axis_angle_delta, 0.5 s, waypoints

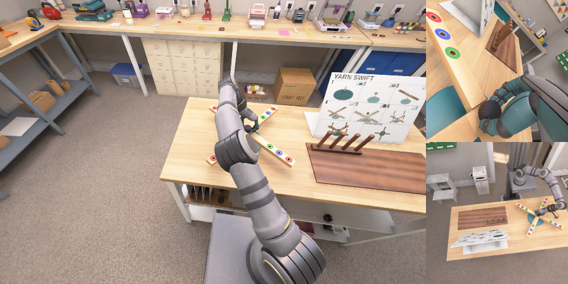R 539 84 98, 0 0 -100, -31 -95 0, 29, tips 14 18 104, 20 59 105, 6 59 106. Base. Head 8 52. Camera 15 169 643, 61 8 -79, 14 -99 0

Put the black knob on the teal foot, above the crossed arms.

position: -0.1 0.1 0.0; rotation: 0.01 0.01 1.00 14.7; gripper: 3.5; thumb: 0.0 -0.3 0.0; index: 0.0 0.3 0.0; middle: 0.1 0.3 0.0
base: 0.0 0.0 0.0
